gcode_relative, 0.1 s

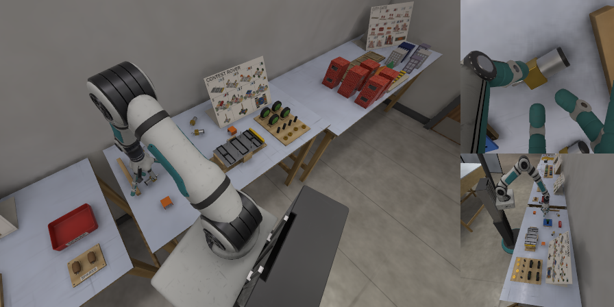R 571 -55 905, 0 0 -100, 99 -12 0, 39, tips 0 -27 146, 111 -36 131, 16 22 146, -16 22 146, -111 -36 131. Base. Camera -17 126 1735, 32 -49 -81, -83 -55 0

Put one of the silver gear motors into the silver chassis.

G91 G1 X-0.3 Y-0.6 Z-8.5 A0.1 B-0.1 C0.3 S30.5
